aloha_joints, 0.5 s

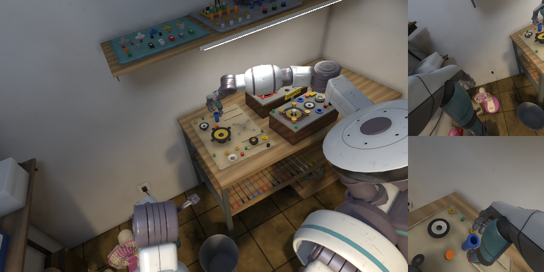R joints 133 39 -97 82 65 -65 57, 960 -210 81, 0 0 -100, 99 -12 0, 50, tips 21 22 153, 33 93 154, 9 93 155. L joints 39 81 40 129 88 -99 33, 513 456 293, 0 0 -100, -100 0 0, 119, tips 21 14 152, 30 -130 154, 6 -130 154. Torso joints 270. Base. Camera 130 503 944, 59 -42 -69, -69 -71 -16
[0.684, 1.422, 0.706, 2.248, 1.537, -1.725, 0.584, 1.00, 0.021, 0.014, 0.152, 0.030, -0.130, 0.154, 0.006, -0.130, 0.154, 2.324, 0.688, -1.697, 1.434, 1.135, -1.129, 0.997, 0.42, 0.021, 0.022, 0.153, 0.033, 0.093, 0.154, 0.009, 0.093, 0.155, 0.270, 0.000, 0.000, 0.000]

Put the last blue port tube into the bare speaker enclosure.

[0.683, 1.423, 0.705, 2.248, 1.537, -1.724, 0.584, 1.00, 0.021, 0.014, 0.152, 0.030, -0.130, 0.154, 0.006, -0.130, 0.154, 2.311, 0.687, -1.697, 1.432, 1.124, -1.120, 1.003, 0.41, 0.021, 0.024, 0.153, 0.034, 0.093, 0.155, 0.009, 0.091, 0.155, 0.270, 0.000, 0.000, 0.000]
